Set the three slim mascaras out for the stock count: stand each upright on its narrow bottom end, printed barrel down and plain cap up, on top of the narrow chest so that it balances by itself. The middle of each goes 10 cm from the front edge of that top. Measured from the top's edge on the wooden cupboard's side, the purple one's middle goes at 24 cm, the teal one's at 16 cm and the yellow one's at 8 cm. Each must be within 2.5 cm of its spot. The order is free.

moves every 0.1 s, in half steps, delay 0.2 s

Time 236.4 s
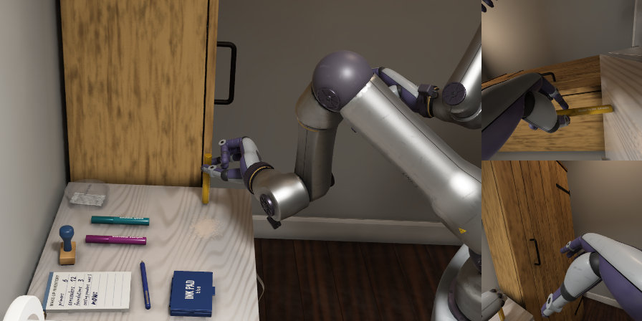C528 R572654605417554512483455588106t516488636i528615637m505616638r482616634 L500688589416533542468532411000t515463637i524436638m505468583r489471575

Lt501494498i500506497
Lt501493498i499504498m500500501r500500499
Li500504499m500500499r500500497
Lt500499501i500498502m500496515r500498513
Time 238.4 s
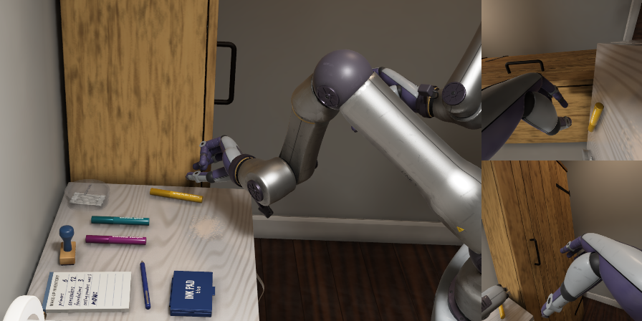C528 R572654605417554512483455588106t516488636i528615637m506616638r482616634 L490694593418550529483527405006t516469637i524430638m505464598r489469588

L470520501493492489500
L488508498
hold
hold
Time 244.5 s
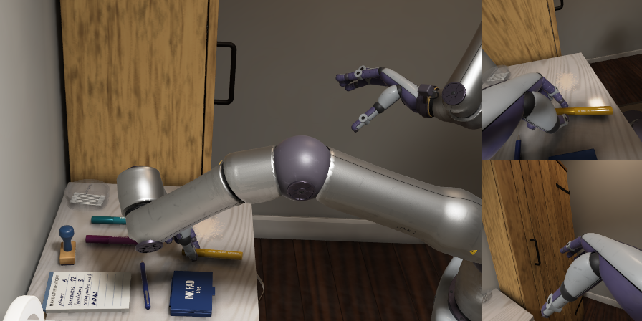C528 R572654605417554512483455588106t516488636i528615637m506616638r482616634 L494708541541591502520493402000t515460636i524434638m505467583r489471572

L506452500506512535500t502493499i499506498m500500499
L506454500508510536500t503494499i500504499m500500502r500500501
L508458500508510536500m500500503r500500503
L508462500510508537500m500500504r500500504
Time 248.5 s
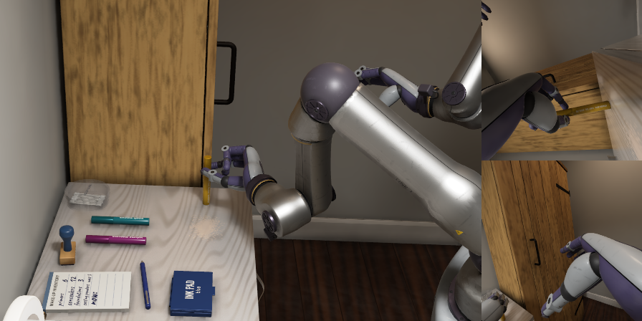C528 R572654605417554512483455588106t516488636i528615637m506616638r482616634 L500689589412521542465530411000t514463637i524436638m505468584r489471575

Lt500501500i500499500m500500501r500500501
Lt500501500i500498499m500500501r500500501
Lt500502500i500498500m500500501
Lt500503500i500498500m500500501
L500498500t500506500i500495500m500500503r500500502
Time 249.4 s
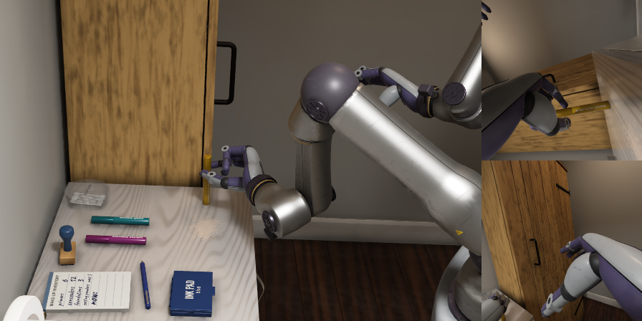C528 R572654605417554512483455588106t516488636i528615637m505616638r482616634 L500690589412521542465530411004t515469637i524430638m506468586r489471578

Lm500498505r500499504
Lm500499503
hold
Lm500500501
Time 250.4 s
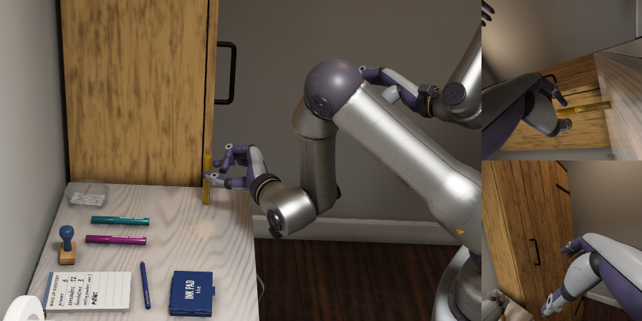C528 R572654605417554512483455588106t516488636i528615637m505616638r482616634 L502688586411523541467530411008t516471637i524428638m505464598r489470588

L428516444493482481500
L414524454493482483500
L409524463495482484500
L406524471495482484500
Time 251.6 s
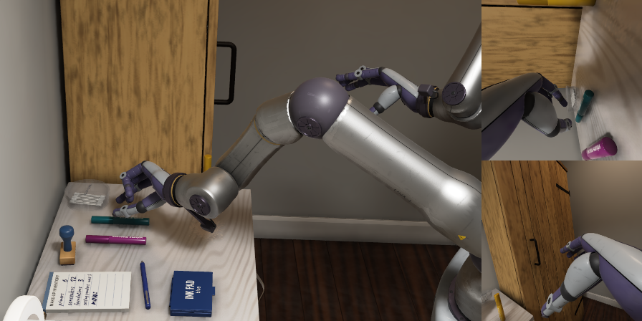C528 R572654605417554512483455588106t516488636i528615637m506616638r482616634 L455700566418558501514521403008t516471637i524428638m505464598r489470588

hold
hold
hold
L486516498500498500500
L473530498
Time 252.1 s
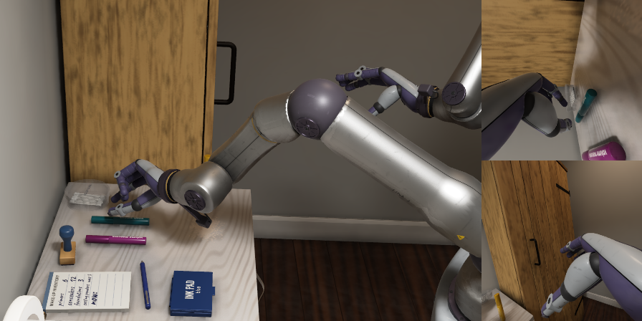C528 R572654605417554512483455588106t516488636i528615637m505616638r482616634 L453700567419559500515520403008t516471637i524428638m505464598r489470588

L476534497
L488530498
L496526499
L499520502
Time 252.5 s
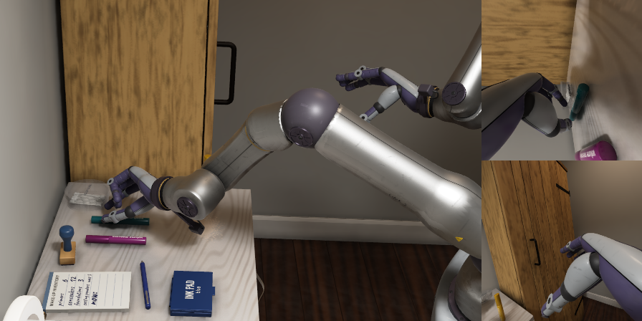C528 R572654605417554512483455588106t516488636i528615637m506616638r482616634 L449705566419559499516520403008t516471637i524428638m505464598r489470588

L500510500
Lt502500500
hold
L500504500t504501500
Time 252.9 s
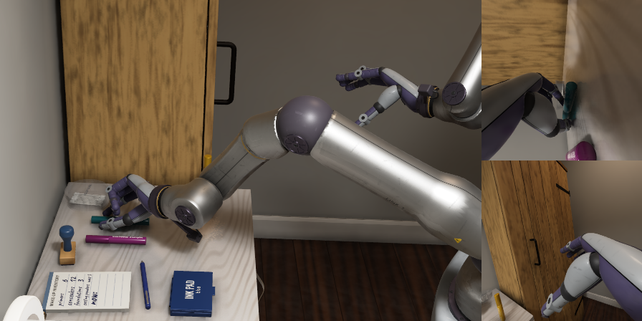C528 R572654605417554512483455588106t516488636i528615637m505616638r482616634 L449709566419559499516520403008t514470637i524428638m505464598r489470588

Lt503498500i500502500
Lt503496500i500504500
hold
Lt502496500i499504500
Lt502496500i499504500
Lt502496500i499504500
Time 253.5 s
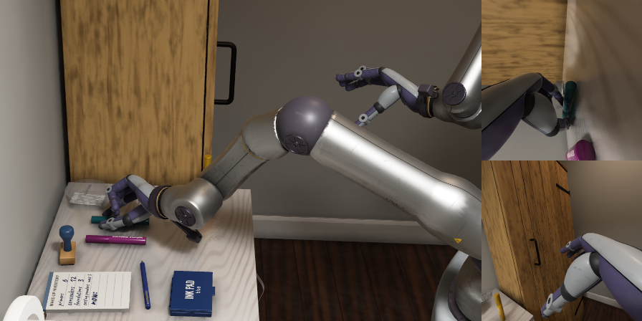C528 R572654605417554512483455588106t516488636i528615637m506616638r482616634 L449709566419559499516520403004t514467636i524431638m505464598r489470588

Lt502496500i500505500
Lt502496500i500506500
Lt501495500i499506500
Lt502498500i500504499
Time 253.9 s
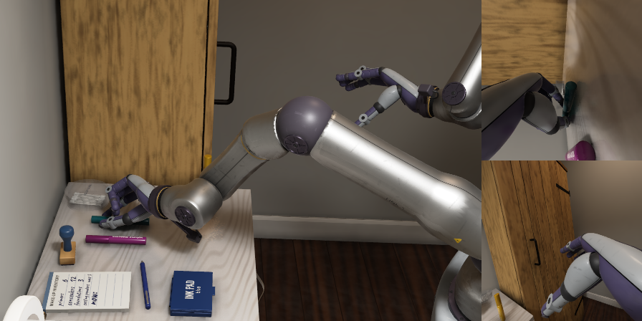C528 R572654605417554512483455588106t516488636i528615637m506616638r482616634 L449709566419558499516521403000t515464637i524434638m506463599r489470588

Lt502494498i500507497m500502497r500501497
Lt502493497i500508496m500502495r500502495
L503504499t501491498i499509497
L511502499500500492500m500502495r500501495
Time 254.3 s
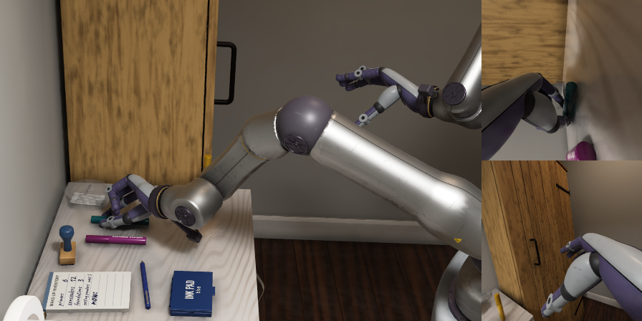C528 R572654605417554512483455588106t516488636i528615637m506616638r482616634 L449709566419558499516521403000t515464637i524436639m506463598r489470588

L523498499501500484500m500502495r500501495
L545498497500500473500
L561496492501502465500t502491498m500502495r500501495
L570498484502502461500t502493498i500506498m500502495r500500496
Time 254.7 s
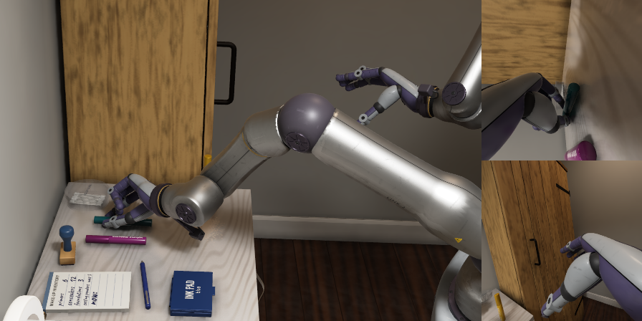C528 R572654605417554512483455588106t516488636i528615637m505616638r482616634 L451709566422563500517520404000t515464637i523437638m505464595r489472581

L570498476500502460500t502494499i500505499m500502495
L570500470500502460500i500506498m500502495r500499499
L566502464502502461500t502493498m500502495
L556502463501502463500i499508497m500502495r500500499
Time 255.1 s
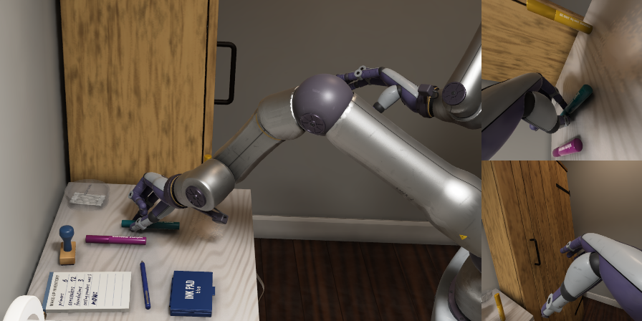C528 R572654605417554512483455588106t516488636i528615637m506616638r482616634 L466709563442581501521516403000t515463637i523437639m505465592r489472576

L547504462500502466500t502492498i499509497r500500498
L538504466501502471500m500501495r500500497
L532504470501502475500m500501495
L527504473503500478500m500501495r500500498
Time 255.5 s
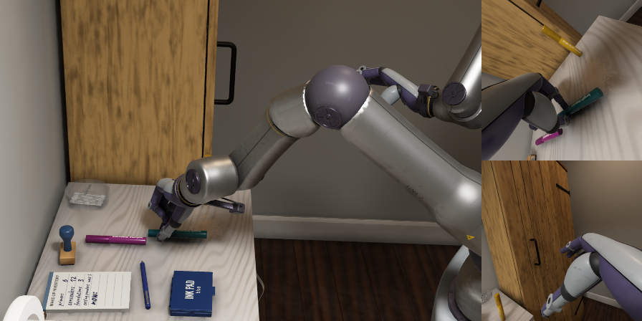C528 R572654605417554512483455588106t516488636i528615637m505616638r482616634 L479708555465594501523510403000t515463637i523437639m506466589r489472575

L525506474503500478500
L522506476501502477500m500501495
L523506474501502477500
L523506467503502471500
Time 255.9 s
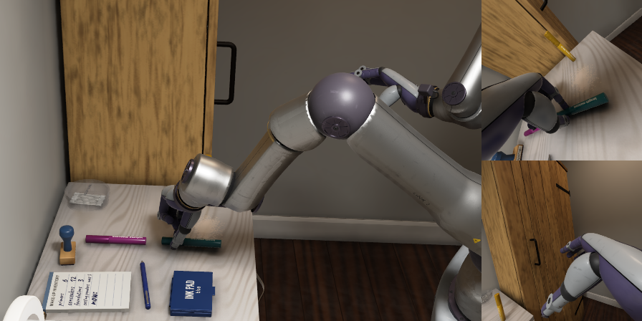C528 R572654605417554512483455588106t516488636i528615637m506616638r482616634 L486708549481598502525507403000t514462637i523437639m506467586r489472573

L524508464503502465500
L523510461500502460500
L520510464501502458500
L511510472501502458500
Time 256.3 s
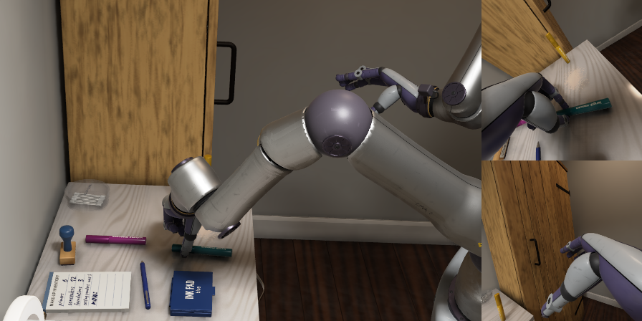C528 R572654605417554512483455588106t516488636i528615637m505616638r482616634 L491708543500600503525503403000t514462636i523436639m505467583r489472572

L507512479501504458500
L504514487499504464500
L503514490499502470500
L502512494500500481500t504496499
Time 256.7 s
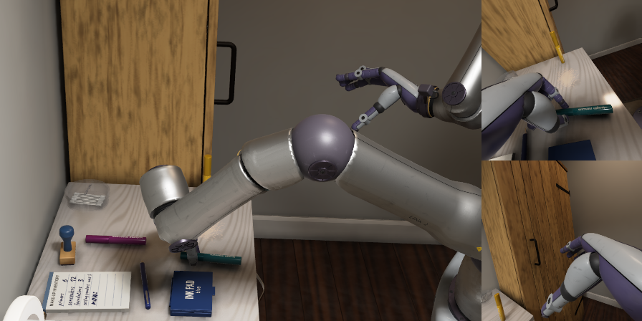C528 R572654605417554512483455588106t516488636i528615637m505616638r482616634 L494708538529596503523496403000t514461636i524436639m506467583r489472572

L503512497
hold
L505512497501502498500
hold
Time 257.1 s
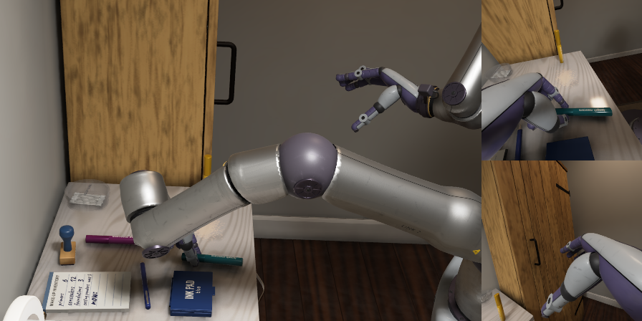C528 R572654605417554512483455588106t516488636i528615637m506616638r482616634 L494708537541591503522493403000t514460636i524435639m506467583r489472572

hold
L507502498500504506500i499512496
L509490499501506517500t504495500m500501498r500500499
L508474500502506528500t503493499i499512496m500501497
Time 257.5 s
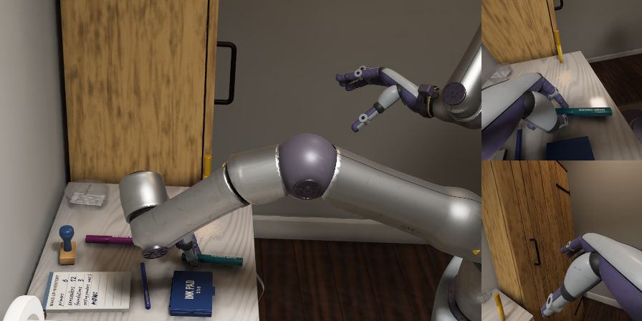C528 R572654605417554512483455588106t516488636i528615637m506616638r482616634 L494708537541591503522493403000t514460636i524435639m506467583r489472572

L506460502504508535500t502493498i499508497m500500498
L506454500505508537500t502494498i499505498m500500502r500500502
L506456500505506537500m500500505r500500504
L506458502505506537500m500499506r500500505
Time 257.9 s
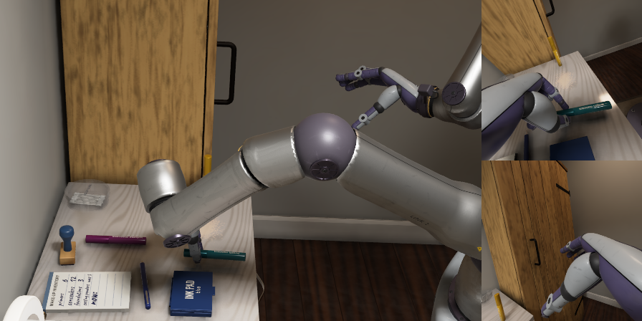C528 R572654605417554512483455588106t516488636i528615637m505616638r482616634 L495704537523597502518498402000t515464637i523437639m505468581r489472572

L506462502506508535500t502494499r500500504
L508466500506506535500
L508472500508506536500
L506478500506506533500
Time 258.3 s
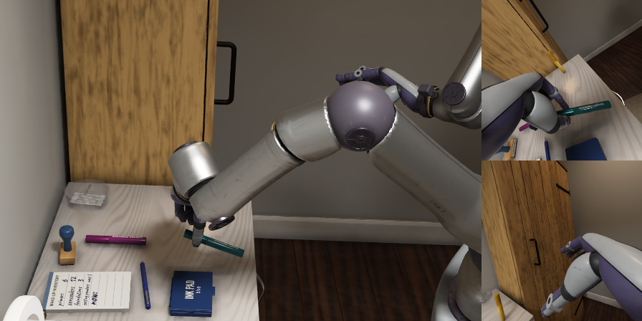C528 R572654605417554512483455588106t516488636i528615637m506616638r482616634 L496695537496600506513506401000t516464637i523437639m506467586r489472576

L506482500507504532500m500500502r500500501
L509482505507504530500
L509486511506504529500
L513488519506502529500t501493498i500507498
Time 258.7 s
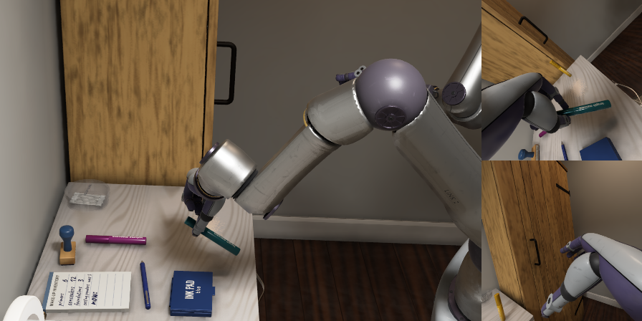C528 R572654605417554512483455588106t516488636i528615637m505616638r482616634 L496690537472595511507514401000t516464637i523437639m505467586r489472577

L519488525507502530500t501492498m500501500r500500499
L522488536509502532500i499508498m500501498r500500497
L522490545510502535500t501491498i499509497m500501497r500500496
L520496550510502537500t501490497i499510496m500501496r500500496
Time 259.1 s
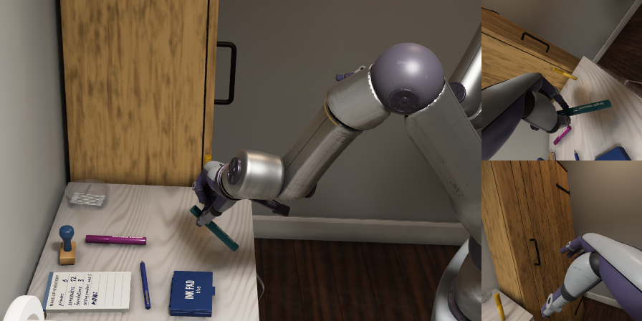C528 R572654605417554512483455588106t516488636i528615637m506616638r482616634 L499687541454587518501520402000t516463637i523437639m505467587r489472578

L515498553510502537500m500501495r500500496
L509500557510502535500t501492498i499508497r500500497
L504502560512502535500i500507498m500500497
L497506556512502535500t502495499i500505499m500500501r500500501
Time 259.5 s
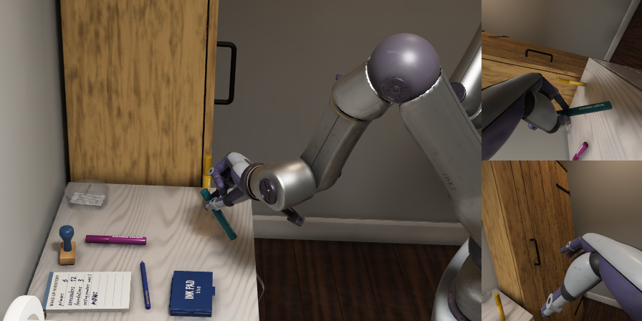C528 R572654605417554512483455588106t516488636i528615637m506616638r482616634 L503685552433570525493527404000t515463637i523437638m505468584r489472573

L493508550514502536500t502494499m500499503r500500504
L491510543514502536500m500499505r500500505
L492512533515500534500t501493498i499507497
L493512521514500529500t501492498i499508497m500500502r500500501
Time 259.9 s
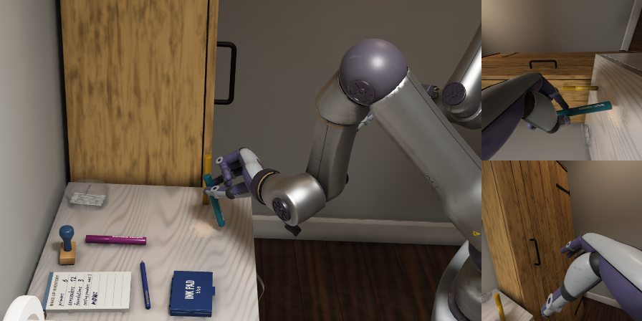C528 R572654605417554512483455588106t516488636i528615637m505616638r482616634 L502685564418548532483533407000t515464637i523437639m506468583r489472573

L497512510510500522500t501493498i500507497
L499506504507500513500t501494498i500506498m500500501
Lm500500502r500500501
Lm500500503r500500502
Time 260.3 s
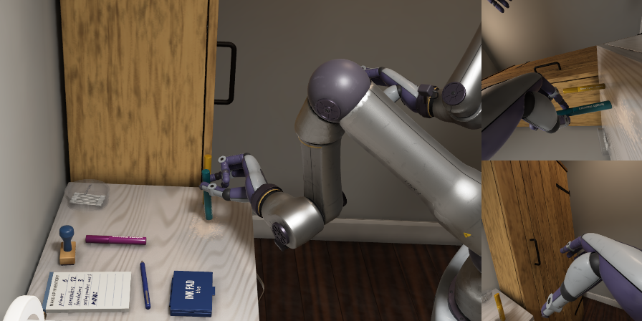C528 R572654605417554512483455588106t516488636i528615637m506616638r482616634 L500686569410526535476536410000t515463637i523437639m505467585r489472576

Lt501494499
hold
L502502501
L502506501493500502500t501493498
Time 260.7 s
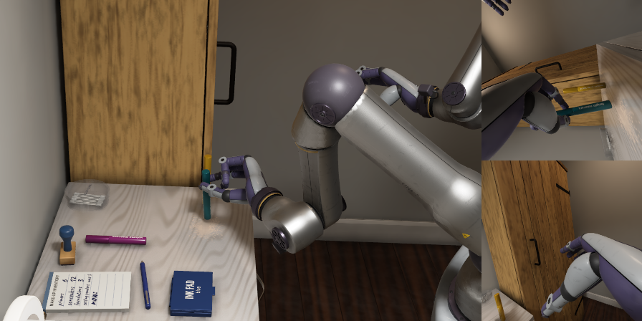C528 R572654605417554512483455588106t516488636i528615637m506616638r482616634 L500687569410524535475537411000t515464637i523437638m506467586r489472578

L501512503488502505500m500500501r500500499
L501510503487502507500
L499508502487500507500
L500506500
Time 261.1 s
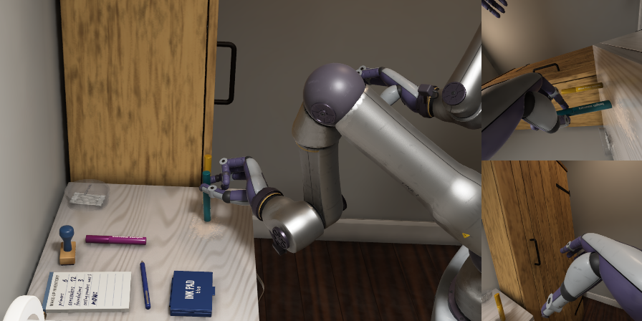C528 R572654605417554512483455588106t516488636i528615637m505616638r482616634 L500688570409524535474533409000t515463637i523437638m506467586r489472578

L500508500
hold
Li499507498m500501500r500500499
Lt501492498i499508497m500500499r500500498
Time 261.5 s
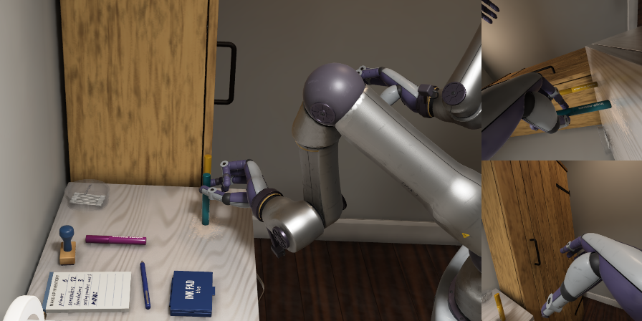C528 R572654605417554512483455588106t516488636i528615637m505616638r482616634 L500689570409523534473527408000t515463637i523437639m505467586r489472577

Lt501491498i499510497m500500497r500500497
Lt501493498i499508497
Lt501498499i500502499m500501500r500500501
Lt500501500i500499500m500501502
L500500500t500502500i500498500
Lt500502500i500498500m500500501
Lt500502500i500497500
Lt500505500i500493500m500499502r500500502
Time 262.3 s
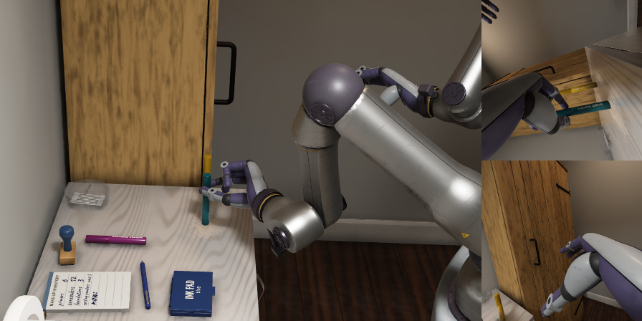C528 R572654605417554512483455588106t516488636i528615637m506616638r482616634 L500689570409523534473527408000t515465637i524435639m505468586r489472576

Lt501506500i501493500m500498507r500499507
Lt501504500m500498509r500498509
Lm500497509r500498508
L501498498t501500500m500498506r500499505
